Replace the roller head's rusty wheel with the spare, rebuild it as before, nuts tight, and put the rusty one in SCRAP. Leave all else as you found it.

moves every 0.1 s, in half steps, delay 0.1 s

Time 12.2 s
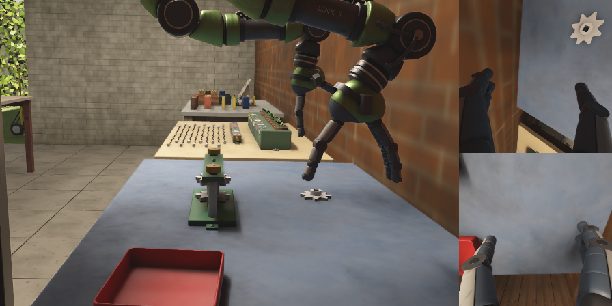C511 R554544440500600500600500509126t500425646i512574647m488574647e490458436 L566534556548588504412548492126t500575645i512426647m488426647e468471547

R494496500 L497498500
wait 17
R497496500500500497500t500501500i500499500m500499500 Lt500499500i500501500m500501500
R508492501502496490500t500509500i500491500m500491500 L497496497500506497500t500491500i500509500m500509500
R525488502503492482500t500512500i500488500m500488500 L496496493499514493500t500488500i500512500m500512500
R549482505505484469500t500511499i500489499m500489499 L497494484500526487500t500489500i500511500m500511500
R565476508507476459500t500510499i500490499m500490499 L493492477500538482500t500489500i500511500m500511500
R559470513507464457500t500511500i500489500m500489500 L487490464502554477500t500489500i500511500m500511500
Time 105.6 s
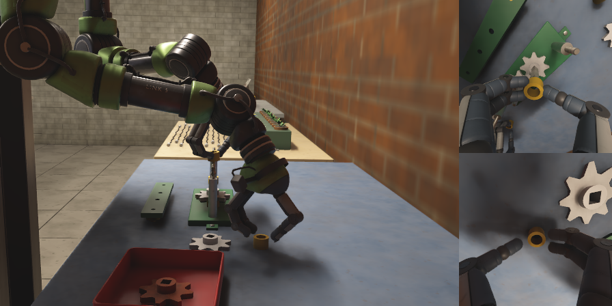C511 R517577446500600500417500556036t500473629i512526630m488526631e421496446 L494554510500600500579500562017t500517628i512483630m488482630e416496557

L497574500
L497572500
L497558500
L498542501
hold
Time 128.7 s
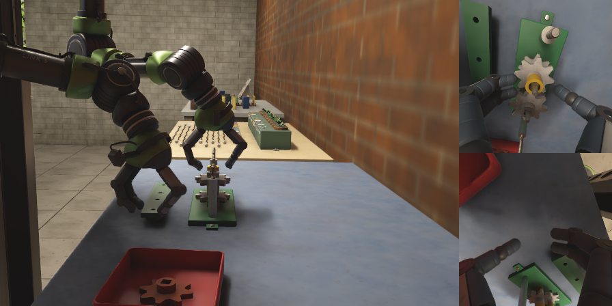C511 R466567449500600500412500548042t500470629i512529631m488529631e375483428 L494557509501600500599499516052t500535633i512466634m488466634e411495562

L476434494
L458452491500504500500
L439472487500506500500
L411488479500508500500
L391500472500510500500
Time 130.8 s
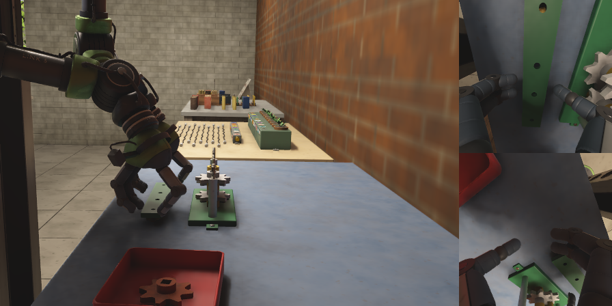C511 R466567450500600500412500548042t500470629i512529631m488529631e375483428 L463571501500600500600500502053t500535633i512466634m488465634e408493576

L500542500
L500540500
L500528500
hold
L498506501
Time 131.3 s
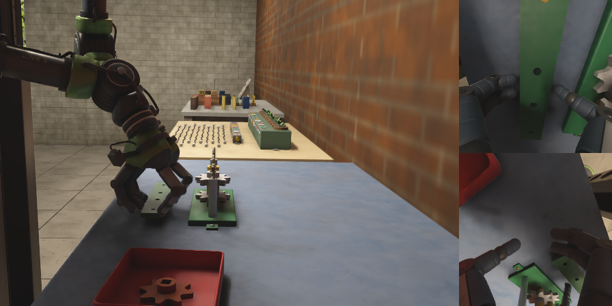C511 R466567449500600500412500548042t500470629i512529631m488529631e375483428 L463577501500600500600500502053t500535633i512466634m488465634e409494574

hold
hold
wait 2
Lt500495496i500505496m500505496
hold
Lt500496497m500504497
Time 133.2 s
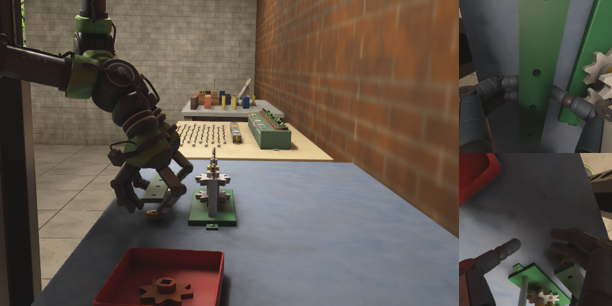C511 R466567450500600500412500548042t500470629i512529631m488529631e375483428 L464568501500600500600500502037t500527628i512472630m488472630e408493576

L555396503
L579420503
L602448505
L613472503
L615490504
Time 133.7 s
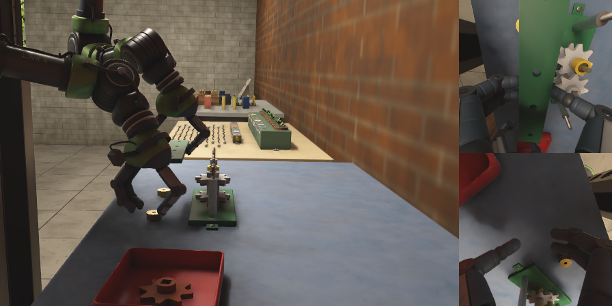C511 R466567450500600500412500548042t500470629i512529631m488529631e375483428 L475550502499600499600501502037t500527628i512472630m488472630e407494571

L596500504
L572508504
L542510503
L521508503
hold
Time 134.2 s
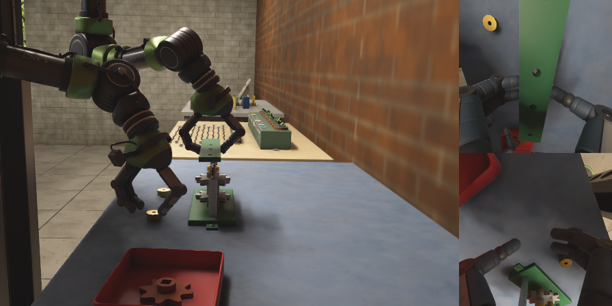C511 R466567449500600500412500548042t500470629i512529631m488529631e375483428 L493550502499600500600501502037t500527628i512472630m488472630e412496561

L501500502
hold
hold
L499506498
L499512498t500489496i500511496
L499512498
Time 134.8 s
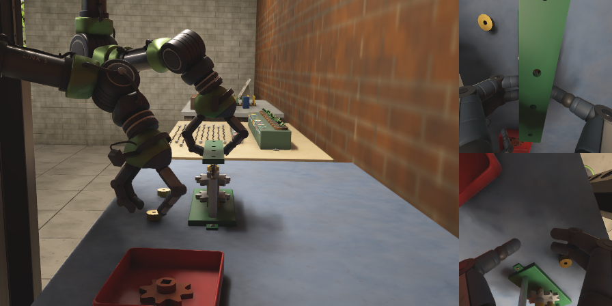C511 R466567449500600500412500548042t500470629i512529631m488529631e375483428 L494550502500600500600500502037t500527628i512472630m488472630e413496561

hold
hold
hold
hold
L498508501i500510497m500510497
L498516501
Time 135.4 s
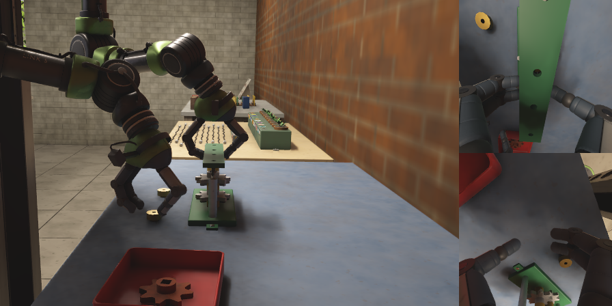C511 R466567449500600500412500548042t500470629i512529631m488529631e375483428 L494552502500600500600500502037t500527628i512473630m488473630e413496560

L498526501m500509497
L498528501t500489496i500510496
L498528501
L498524501
hold
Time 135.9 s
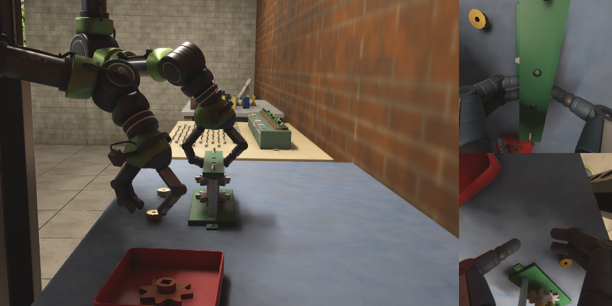C511 R466567449500600500412500548042t500470629i512529631m488529631e375483428 L494557502500600500600500502037t500528629i512473630m488473630e413496560

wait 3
L498500501t500492498i500507498m500507498
Lt500497499i500502499m500502499
Lt500501500i500499500m500499500
Lt500502500i500498500m500498500
Lt500503500i500497500m500497500
Lt500504501i500496501m500496501
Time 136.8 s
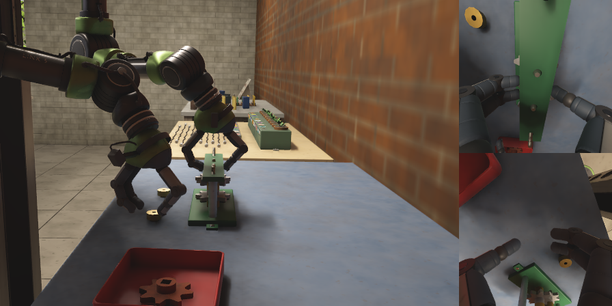C511 R466567449500600500412500548042t500470629i512529631m488529631e375483428 L494559502500600500600500502041t500529629i512471630m488471630e413496560

hold
Lt500502501i500498501m500498501
Lt500501501i500499501m500499501
Lt500501501
L500494500
L500472500
L498448501
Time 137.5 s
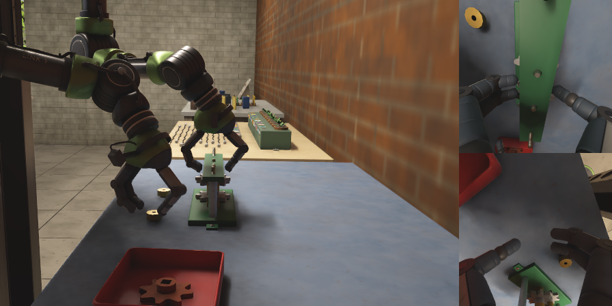C511 R466567449500600500412500548042t500470629i512529631m488529631e375483428 L494559502500600500600500502050t500534631i512467632m488467632e413496560

L490434506499496498500
R497500503 L479436513500492500500
R496500517500498500500 L464452523500490500500
R494500536500496500500 L452470533500488500500
R493500572500490500500 L431486549500484500500
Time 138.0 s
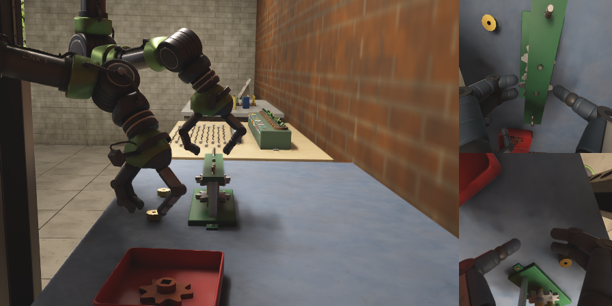C511 R466567450500600500412500548042t500470629i512529631m488529631e375483427 L492549504500600499600500505050t500534631i512467632m488467632e411496562

R491500603500488500500 L410496561500480500500
R488502618498486501500 L395504572500476500500
R487504620498486501500 L391512576500474500500
R488510603500488500500 L403532571500474500500
R488516584500488500500 L419554559501476502500
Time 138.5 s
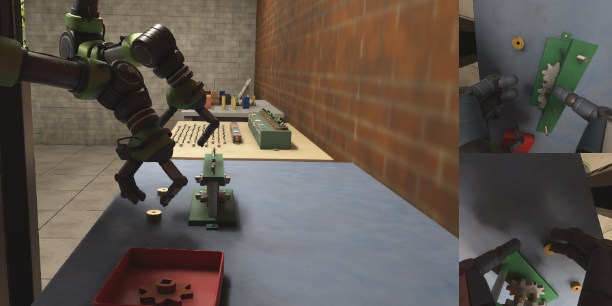C511 R465568467500600500409500541042t500470629i512529631m488529631e391486416 L475548515501600499598500518050t500534631i512467632m488467632e400492576

R493524559 L442576542501478502500
R496526538500494500500 L460590527501480502500
R497522518501496502500 L475594517500482500500
L484592509500482500500
L491576505500486500500
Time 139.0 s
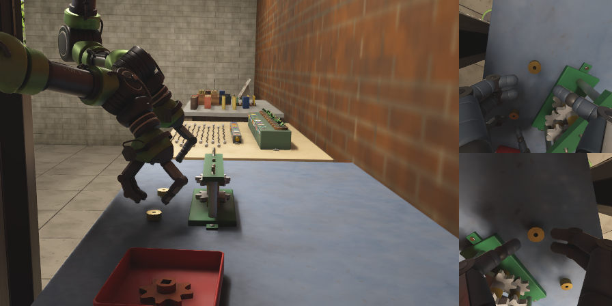C511 R463572479501600499407501536042t500470629i512529631m488529631e401490418 L464561523500600500595500532050t500534631i512467632m488467632e396489585

L496558501500490500500
L498534501500494500500
hold
hold
hold
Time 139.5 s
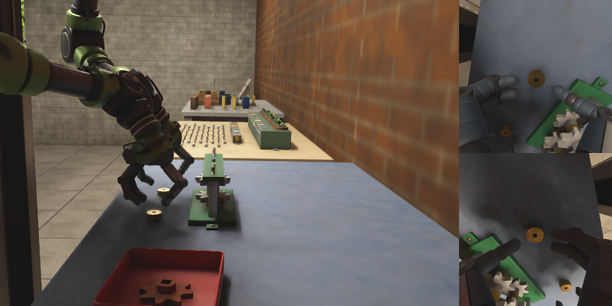C511 R463572479500600500407500536042t500470629i512529631m488529631e401490418 L463572524500600500592500539050t500534631i512467632m488467632e398490583

hold
R503510503 L501510502
R505522503 L504522502
R505534503 L504536502
R504540502 L503540500
R501536502 L501536502
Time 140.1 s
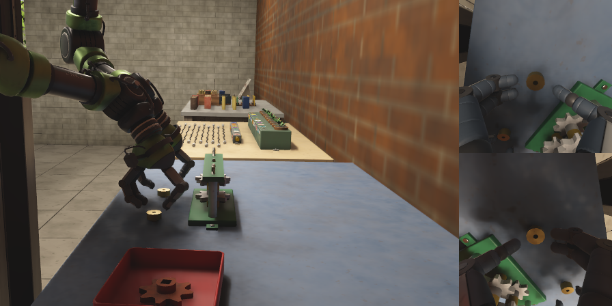C511 R464575480500600500407500536042t500470629i512529631m488529631e402490419 L463575524500600500592500539050t500534631i512467632m488467632e398490582

R500528500 L500528500
hold
hold
hold
hold
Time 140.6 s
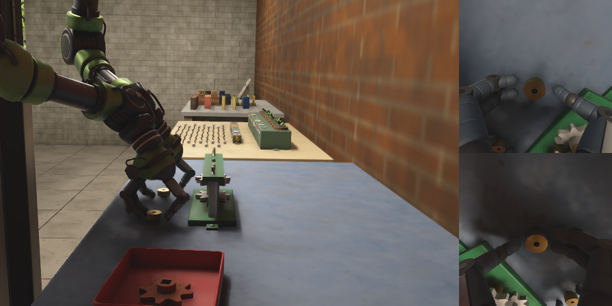C511 R464580480500600500407500536042t500470629i512529631m488529631e403491421 L463580524500600500592500539050t500534631i512467632m488467632e399491581

Rt500504500i500495499m500496500 Lt500496499i500504499m500504499
R500500500t500512500i500488499m500488500 Lt500488499i500512499m500512499
Rt500509500i500491500m500491500 Lt500489499
Rt500503499i500498499m500498499 Lt500489499i500512499m500512499
Rt500505497i500496498m500496498 Lt500497499i500502499m500502499
Rt500508495i500493497m500494497 Lt500494497i500504498m500504498
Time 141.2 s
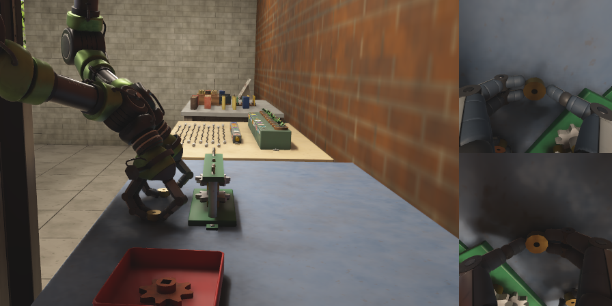C511 R464580480500600500407500536025t500479629i512521631m488521631e403491421 L463580524500600500592500539027t500523630i512478631m488479631e399491581

Rt500508496 Lt500492495i500505497m500505497
Rt500507497i500493498m500494498 Lt500490495i500507497m500507497
Rt500504499i500495499m500496499 Lt500492496
R498494501 L500494500t500493497i500507498m500507498
R498484501i500495498 L500484500
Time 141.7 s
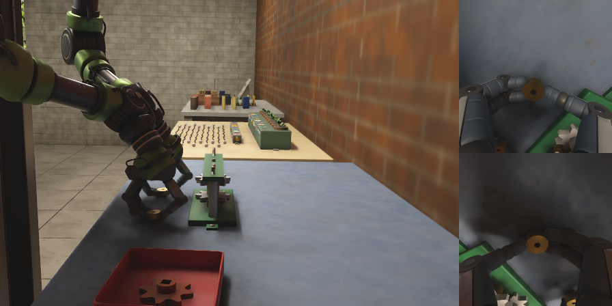C511 R464580480500600500407500536022t500481627i512520630m488519630e403491421 L463580524500600500592500539021t500518628i512480630m488480630e399491581

R500456500500492500500t500505498 L500454500
R502424499500486500500 L501424502i500507497m500507497
R506396498500478500500 L506396500
R510382499500476500500t500506498i500494498m500495498 L511382501
R518382500499474498500t500507497i500493497m500494497 L518382500
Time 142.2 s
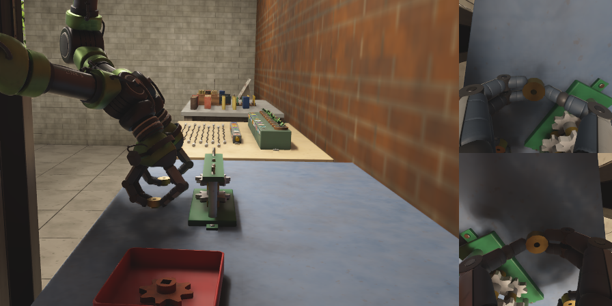C511 R465571480500600500405500530022t500480628i512520630m488519630e400490418 L464571524500600500592500539021t500519628i512481630m488481630e397490583

R528390499499476498500t500508497i500492497m500493497 L528390502
R546404498499476498500 L544404505
R563420496500476500500 L563420506
R587446494500474500500 L586446508
R605468494500474500500 L604470511
